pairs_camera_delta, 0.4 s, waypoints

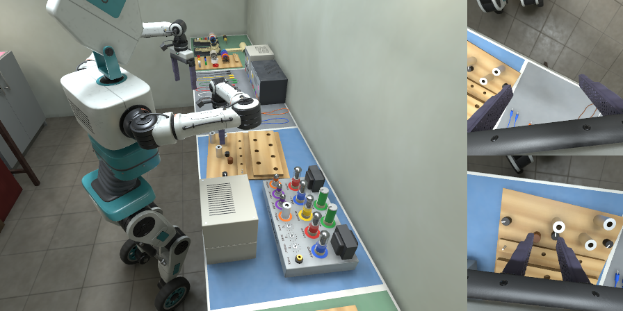R -54 -78 1300, 2 77 64, -11 -64 76, 44. L -241 -366 1425, 1 76 64, -69 -46 56, 128. Base. Camera 916, -1 -77 -64

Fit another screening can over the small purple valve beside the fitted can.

R: position x=-17 y=+15 z=+51 rotation rx=+0.6 ry=-0.6 rz=+0.0 | L: position x=+0 y=+0 z=+0 rotation rx=-0.1 ry=+0.0 rz=+0.0 | base forward=+0 left=+0 turn_left=+0.0
